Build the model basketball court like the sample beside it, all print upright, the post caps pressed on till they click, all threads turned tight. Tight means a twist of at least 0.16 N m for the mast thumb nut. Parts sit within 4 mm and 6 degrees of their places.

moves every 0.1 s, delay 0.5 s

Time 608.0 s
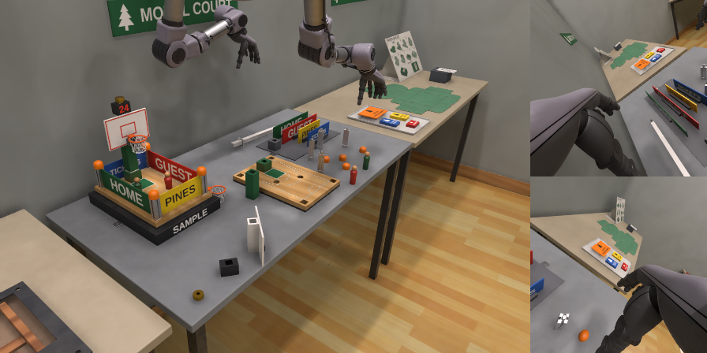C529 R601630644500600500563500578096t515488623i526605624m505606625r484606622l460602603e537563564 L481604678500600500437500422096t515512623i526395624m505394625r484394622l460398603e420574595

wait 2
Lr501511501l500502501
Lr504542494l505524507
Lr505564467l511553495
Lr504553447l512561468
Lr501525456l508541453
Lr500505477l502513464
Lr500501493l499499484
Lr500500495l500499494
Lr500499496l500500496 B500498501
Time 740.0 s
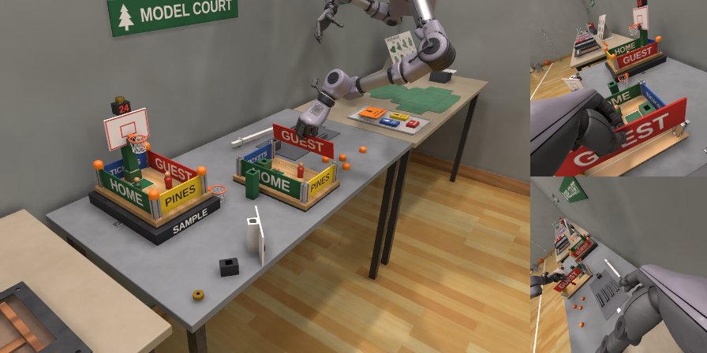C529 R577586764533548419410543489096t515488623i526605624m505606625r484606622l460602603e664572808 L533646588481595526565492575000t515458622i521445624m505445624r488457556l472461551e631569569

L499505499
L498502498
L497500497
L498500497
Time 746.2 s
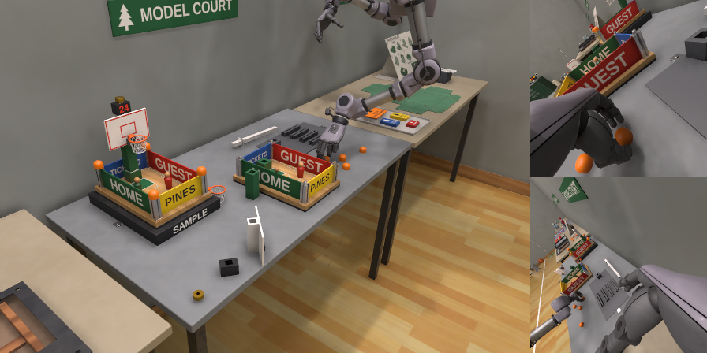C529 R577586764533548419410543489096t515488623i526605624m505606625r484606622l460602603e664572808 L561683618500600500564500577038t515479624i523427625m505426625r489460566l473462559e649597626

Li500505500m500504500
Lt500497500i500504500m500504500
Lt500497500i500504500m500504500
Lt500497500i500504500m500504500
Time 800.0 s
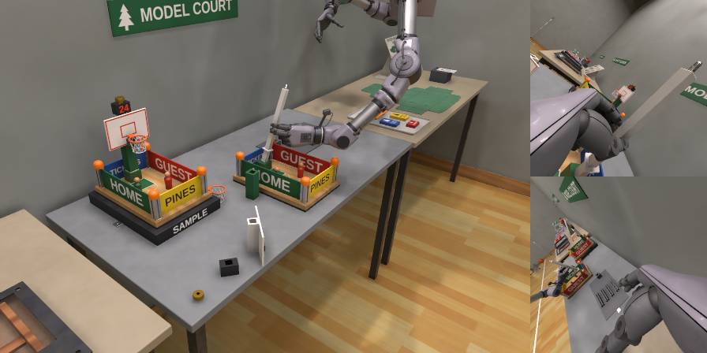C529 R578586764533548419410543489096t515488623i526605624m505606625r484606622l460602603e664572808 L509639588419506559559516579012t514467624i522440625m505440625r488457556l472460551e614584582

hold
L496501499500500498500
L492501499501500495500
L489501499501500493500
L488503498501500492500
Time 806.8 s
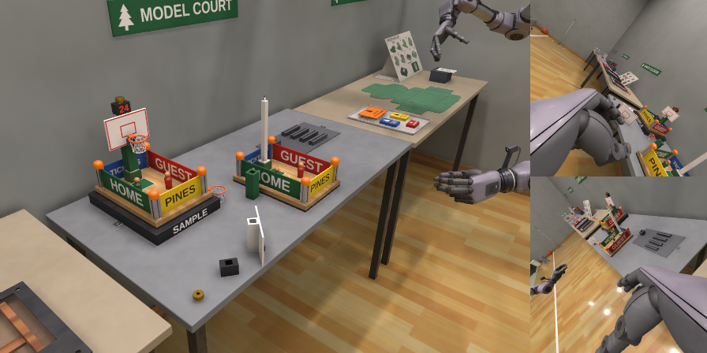C529 R691586672533548419410543489096t515488623i526605624m505606625r484606622l460602603e777572717 L622635489422522559561501580031t515476624i523430626m505430626r489460566l473462559e730573479

B503508494
B504516490
B504523486
B505530482
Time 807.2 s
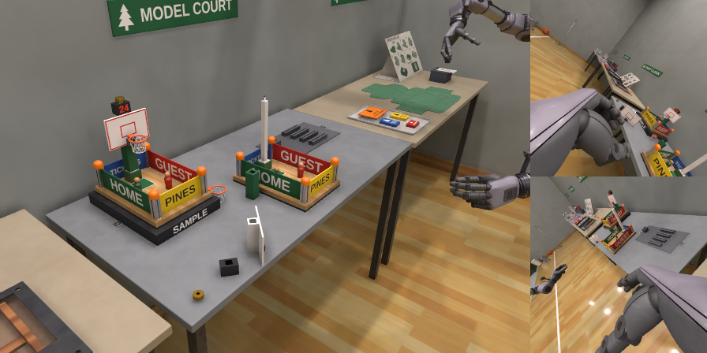C529 R698586667533548419410543489096t515488623i526605624m505606625r484606622l460602603e784572711 L629636483422522559561501580031t515476624i523430626m505430626r489460566l473462559e737573473

B507536478
B509541475
B510546472
B511551469
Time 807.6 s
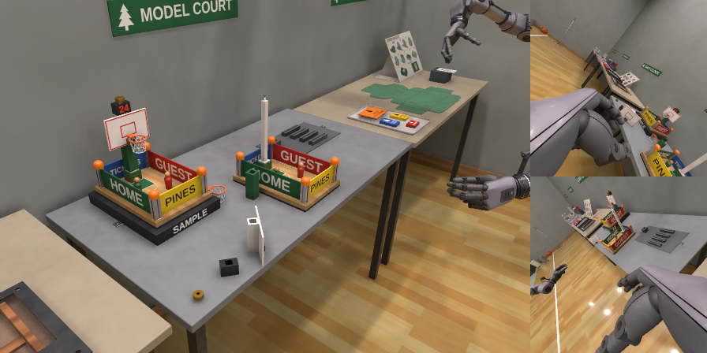C529 R697586665532548419410543490096t515488623i526605624m505606625r484606622l460602603e785572708 L625636483423522560562501579031t515476624i523430626m505430626r489460566l473462559e733573471

B512555467
B513559464
B515565460
B516567459
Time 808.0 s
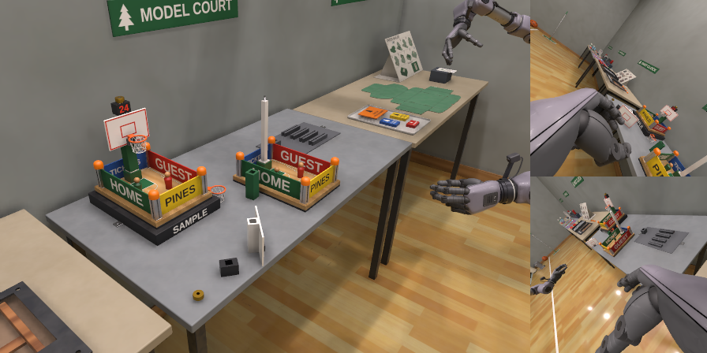C529 R695586656527548417410543495096t515488623i526605624m505606625r484606622l460602603e785572694 L612636479427522565566501575031t515476624i523430626m505430626r489460566l473462559e719573460

B516568459
B516570457
B517573455
B517572456
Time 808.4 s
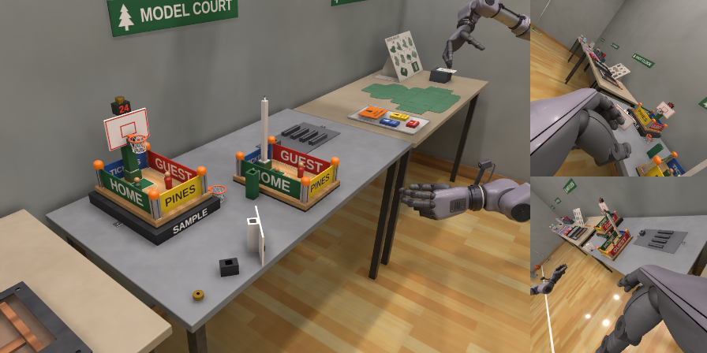C529 R689586643519548415410543504096t515488623i526605624m505606625r484606622l460602603e782572671 L590636474434522572573501568031t515476624i523430626m505430626r489460566l473462559e694573445

B517572455
B516571456
B516572456
B516570457
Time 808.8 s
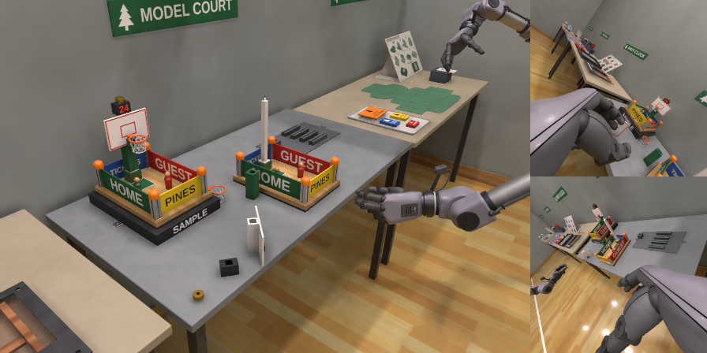C529 R681586626508548413411543516096t515488623i526605624m505606625r484606622l460602603e776572643 L561636472443522579581501558031t515476624i523430626m505430626r489460566l473462559e660573430

B516568458
B515565460
B514560463
B513556465
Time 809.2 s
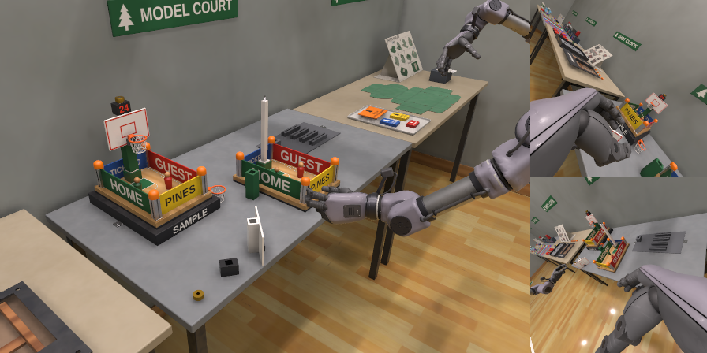C529 R669586610496548413414543527096t515488623i526605624m505606625r484606622l460602603e767572614 L530636473454521586588501547031t515476624i523430626m505430626r489460566l473462559e623573418

B511551469
B510548471
B509542475
B508537477
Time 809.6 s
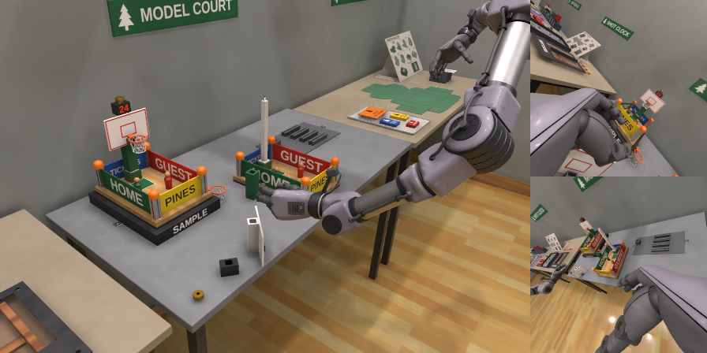C529 R656586596485548414418543538096t515488623i526605624m505606625r484606622l460602603e754572588 L501635477465521591593501536031t515476624i523430626m505430626r489460566l473462559e588573412

B507531481
B505524485
B503517490
B502511493
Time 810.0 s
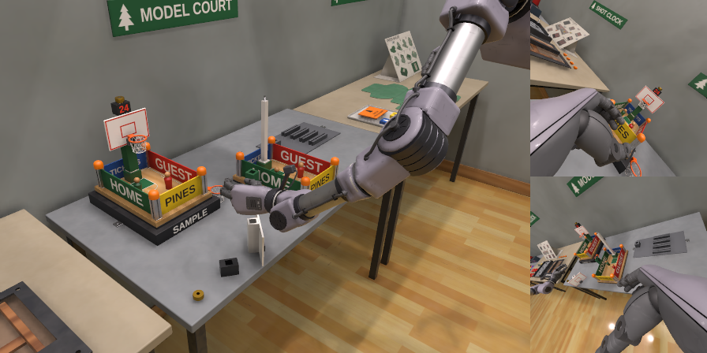C529 R645586587477548415422543545096t515488623i526605624m505606625r484606622l460602603e742572570 L479635483474522594596501527031t515476624i523430626m505430626r489460566l473462559e560573410

hold
hold
hold
hold
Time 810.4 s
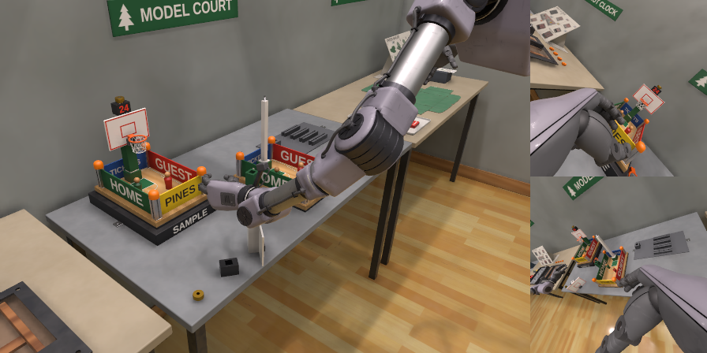C529 R638586582473548417424543550096t515488623i526605624m505606625r484606622l460602603e733572559 L467635488479522595598501521031t515476624i523430626m505430626r489460566l473462559e542573410

hold
hold
L499501499505498497500t500501500i500499499m500499499
L497502498510495495500t500505500i500495499m500495499
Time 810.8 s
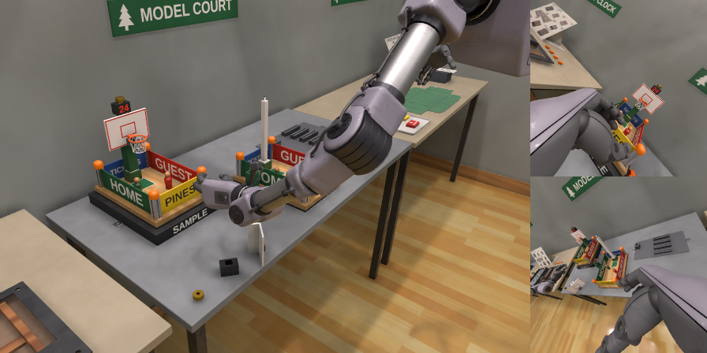C529 R637586581472548417425543551096t515488623i526605624m505606625r484606622l460602603e732572557 L464635489481522596598501520031t515476624i523430626m505430626r489460566l473462559e539573410

L496502498512494494500t500508500i501492500m500492500
L496501499512494494500t500508500i501492500m500492500
L496502498512494493500
L497502498512494493500i500498500
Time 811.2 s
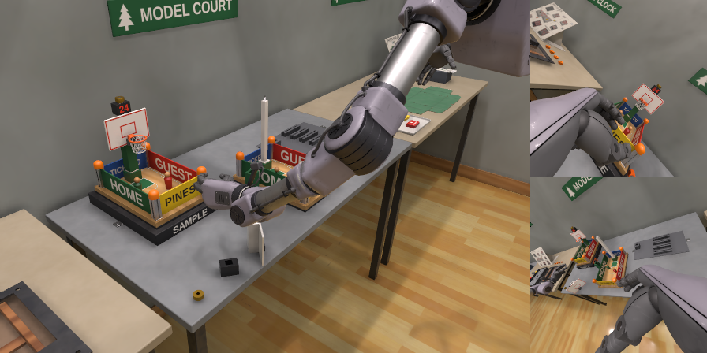C529 R637586581472548417425543551096t515488623i526605624m505606625r484606622l460602603e732572557 L464636489481522596598501520031t515476624i523430626m505430626r489460566l473462559e539573410

L497502498512494493500
L497502499512494494500
L496502499514493493500
L496502500515492492500
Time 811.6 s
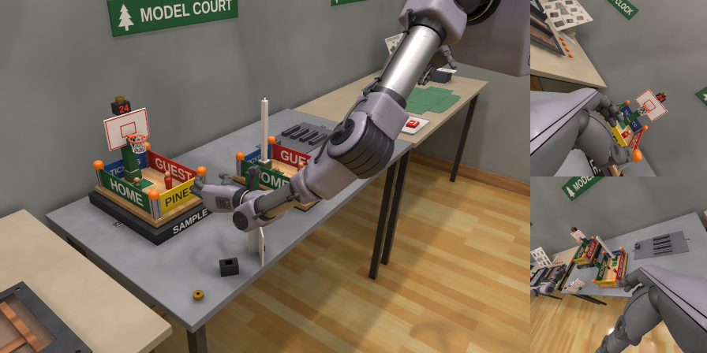C529 R637586581472548417425543551096t515488623i526605624m505606625r484606622l460602603e732572557 L463636488474508596596490526045t515483624i523423625m505423625r489460566l473462559e541576413

L497502500515492492500
L497503500515492492500
L497503500516492492500
L497502501516492492500
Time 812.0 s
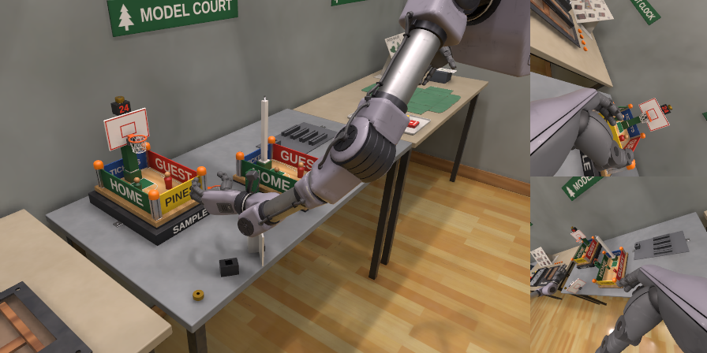C529 R637586581472548417425543551096t515488623i526605624m505606625r484606622l460602603e732572557 L461636488466494594592476531049t515485624i523421625m505421625r489460566l473462559e543580416

L498501501516491491500
L498502502516491491500
L499502502515492492500
L498502503516491492500
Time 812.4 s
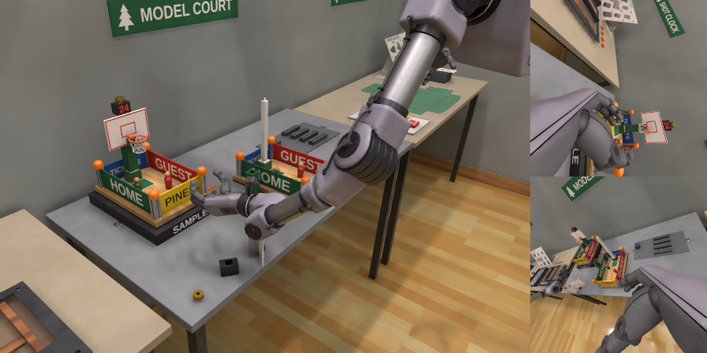C529 R637586581472548417425543551096t515488623i526605624m505606625r484606622l460602603e732572557 L459636487454478586584458534049t515485624i523421625m505421625r489460566l473462559e546584420

L499502503516491492500
L499501504516491491500
L499501503515491491500
L499501503515491492500
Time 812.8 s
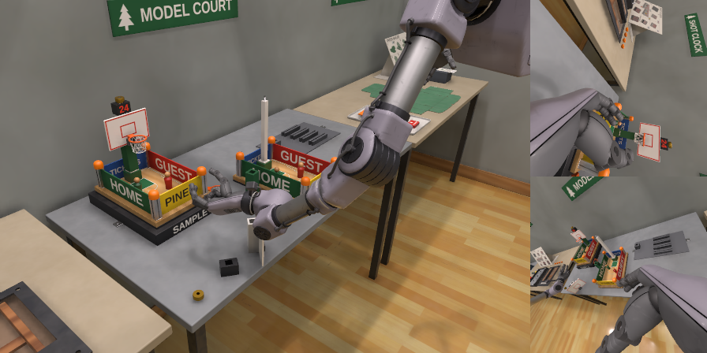C529 R637586581472548417425543551096t515488623i526605624m505606625r484606622l460602603e732572557 L457637487441465573574440532049t515485624i523421625m505421625r489460566l473462559e548588423

L500501504515491492500
L500501506515491492500
L500501506516491492500
L500500505516491492500
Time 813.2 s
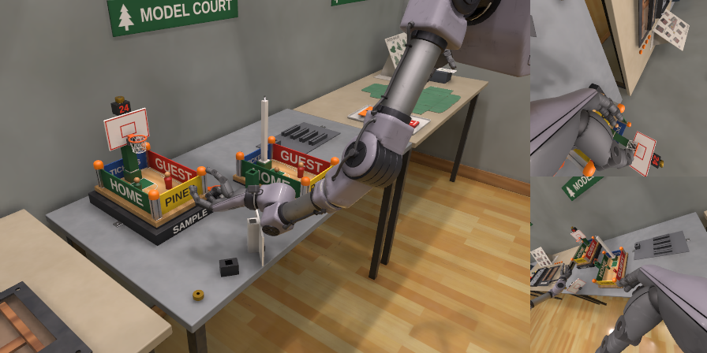C529 R637586581472548417425543551096t515488623i526605624m505606625r484606622l460602603e732572557 L456637488428458555562426524049t515485624i523421625m505421625r489460566l473462559e551591428

L500500505516491491500
L500500506515491491500
L501500507515490492500
L501500506515490492500
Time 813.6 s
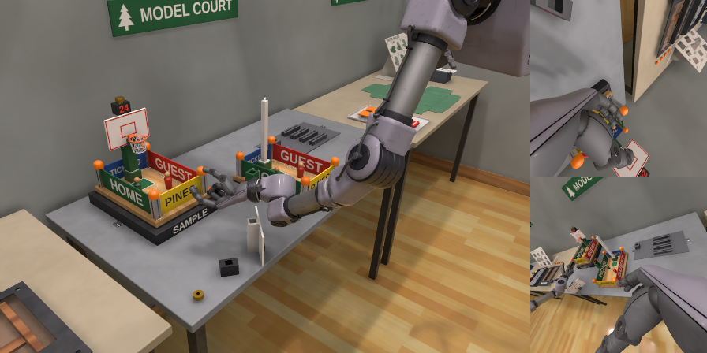C529 R637586581472548417425543551096t515488623i526605624m505606625r484606622l460602603e732572557 L456637488417457535550415514049t515485624i523421625m505421625r489460566l473462559e554594432

L501500507515490491500
L501500506515490491500
L501500507515490492500
L501499507514491493500
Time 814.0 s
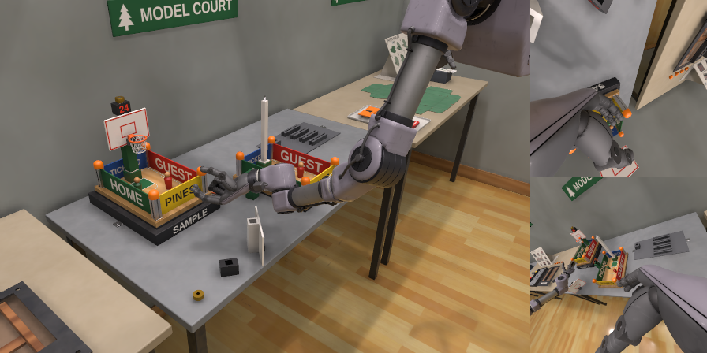C529 R637586581472548417425543551096t515488623i526605624m505606625r484606622l460602603e732572557 L455638490409462514538408499049t515485624i523421625m505421625r489460566l473462559e557596436

L501499505509494495500
hold
hold
hold
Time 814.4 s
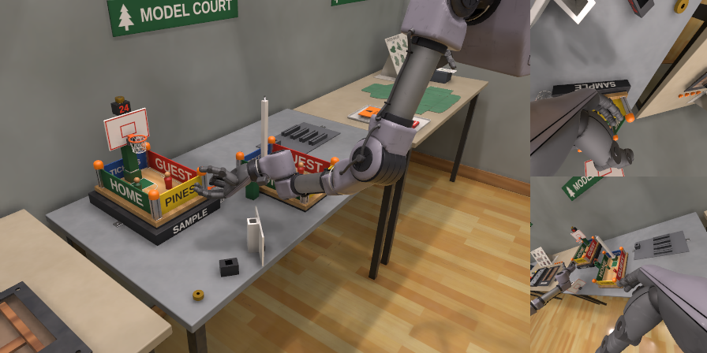C529 R637586581472548417425543551096t515488623i526605624m505606625r484606622l460602603e732572557 L455638492404473493528406483049t515485624i523421625m505421625r489460566l473462559e558598441

L501500503506496497500
L501500506512492493500
L501499509515491491500
L501499508515490491500
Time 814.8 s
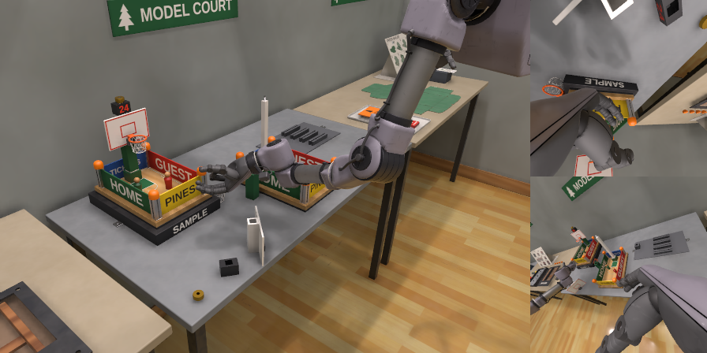C529 R637586581472548417425543551096t515488623i526605624m505606625r484606622l460602603e732572557 L456638493404481481524407472049t515485624i523421625m505421625r489460566l473462559e559599444

L502499508515490491500
L503499509514490491500
L503499509514490491500
L502499509514489491500
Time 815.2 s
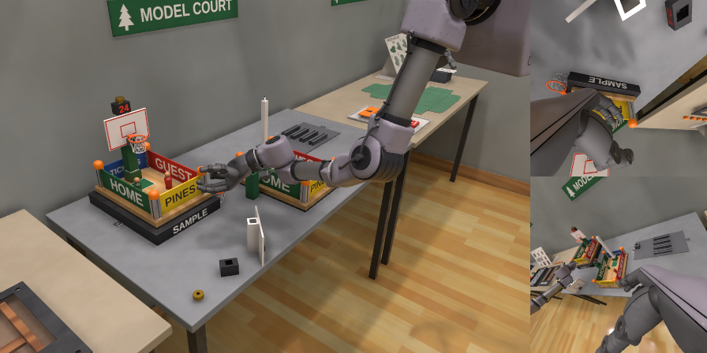C529 R637586581472548417425543551096t515488623i526605624m505606625r484606622l460602603e732572557 L456639494404487475521409466049t515485624i523421625m505421625r489460566l473462559e558599446

L502499509515489491500
L502498509515490491500
L503499509514490491500
L503499510514490491500
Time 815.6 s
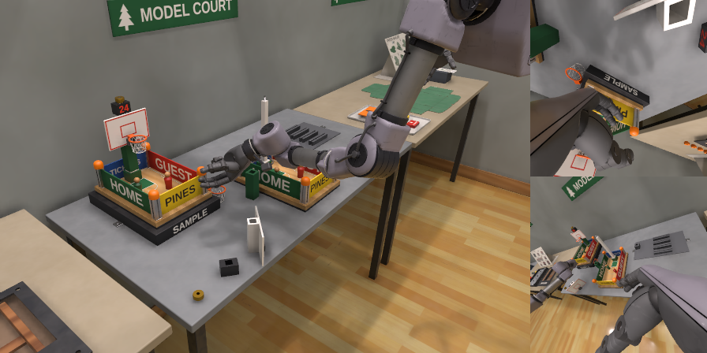C529 R637586581472548417425543551096t515488623i526605624m505606625r484606622l460602603e732572557 L457639497408507460516416449049t515485624i523421625m505421625r489460566l473462559e557599450

L504499510514490491500
L504499509514490491500
L504499510514489490500
L503499510514489490500
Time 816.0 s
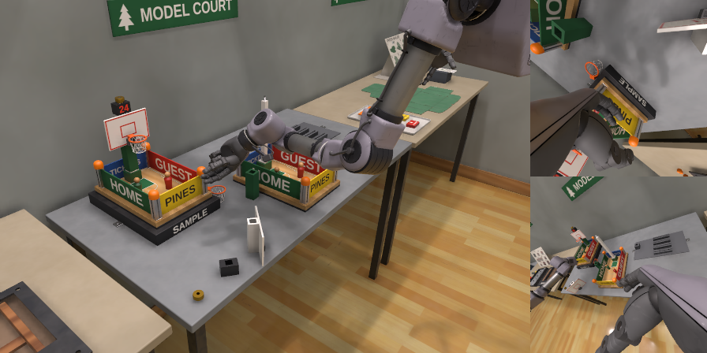C529 R637586581472548417425543551096t515488623i526605624m505606625r484606622l460602603e732572557 L458639501418528451515427434049t515485624i523421625m505421625r489460566l473462559e555598453

L504499510514490491500
L505500510514490491500
L505500511514490490500
L504500511514489490500
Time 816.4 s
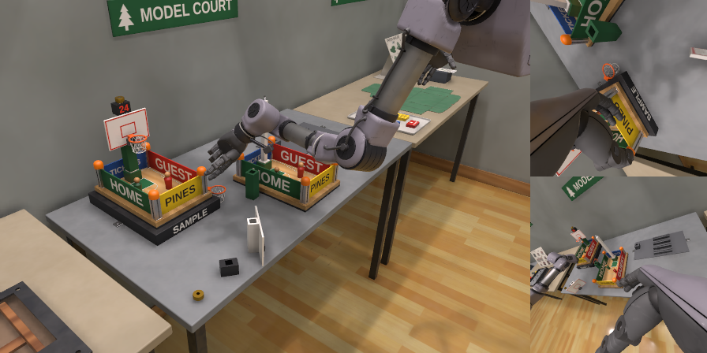C529 R637586581472548417425543551096t515488623i526605624m505606625r484606622l460602603e732572557 L460640504430548447517440422049t515485624i523421625m505421625r489460566l473462559e551597455

L504500510513489490500
L506501510513490490500
L506500512514490490500
L506500512514490490500
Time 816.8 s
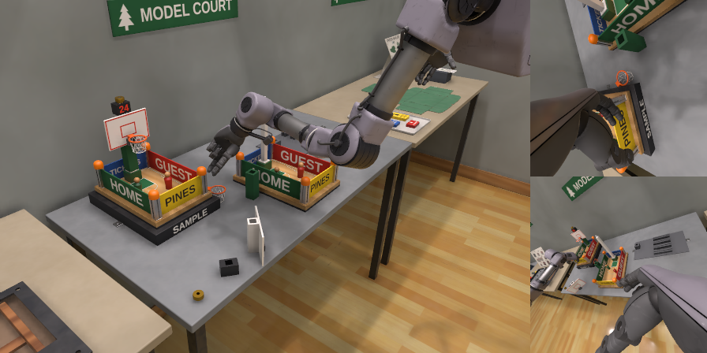C529 R637586581472548417425543551096t515488623i526605624m505606625r484606622l460602603e732572557 L463640509446567450522454414049t515485624i523421625m505421625r489460566l473462559e548596455

L507500512514490490500
L507501512514490490500
L507502511513490490500
L507502512513489489500
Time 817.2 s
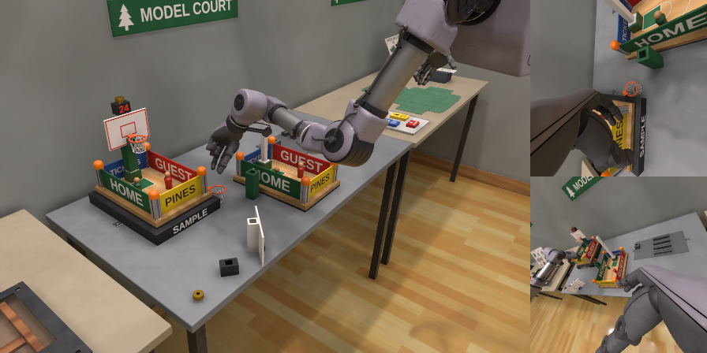C529 R637586581472548417425543551096t515488623i526605624m505606625r484606622l460602603e732572557 L466641514464583458531468410049t515485624i523421625m505421625r489460566l473462559e544594455

L508502512513490489500
L508502513513490489500
L509502513513490490500
L509502513513490490500
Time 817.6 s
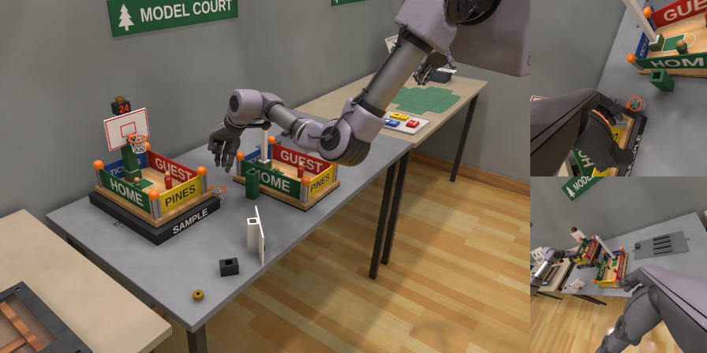C529 R637586581472548417425543551096t515488623i526605624m505606625r484606622l460602603e732572557 L469642520482594472540481410049t515485624i523421625m505421625r489460566l473462559e542593453

L509502513514489489500
L509502514514489489500
L510503514513490489500
L511504515513491489500
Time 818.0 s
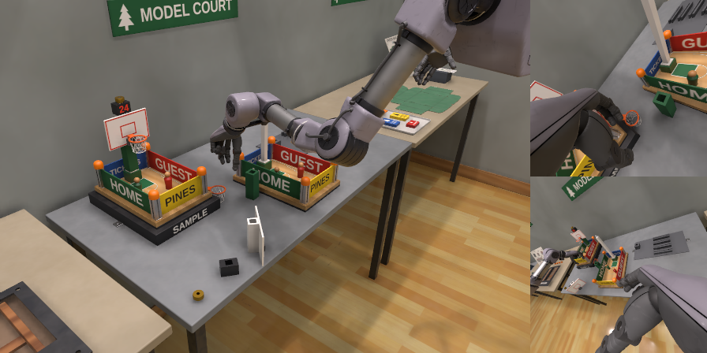C529 R637586581472548417425543551096t515488623i526605624m505606625r484606622l460602603e732572557 L473643526500599490552491415049t515485624i523421625m505421625r489460566l473462559e540592451

L511504515513490489500
L512504515513490489500
L512504515513490489500
L512506515513490489500
